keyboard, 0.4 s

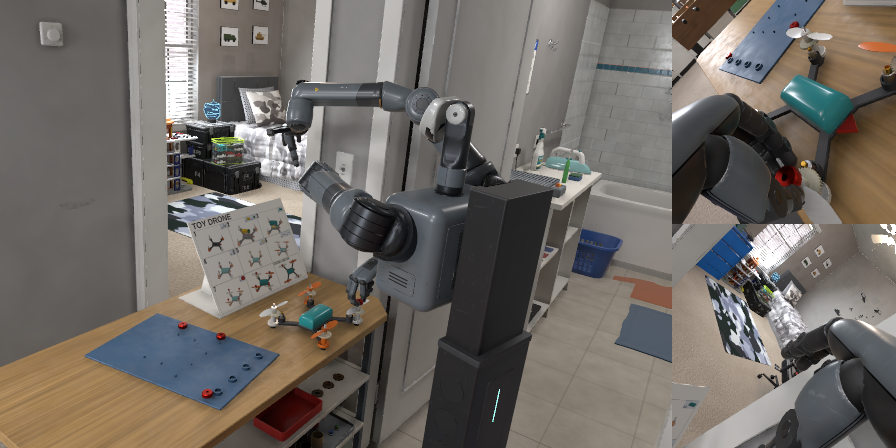R -108 358 1727, 11 90 41, -30 -37 88, 96, tips 17 -13 122, 29 106 123, 6 107 125, -18 107 121. L 134 741 1500, -1 100 2, 77 -1 64, 17, tips 18 -31 123, 25 -64 124, 6 -64 124, -14 -42 56. Base. Camera 828, 3 32 95, 100 -8 0

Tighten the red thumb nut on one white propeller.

L> d2 w1 k1 e48 j1 x15 thumb -1 -1 0
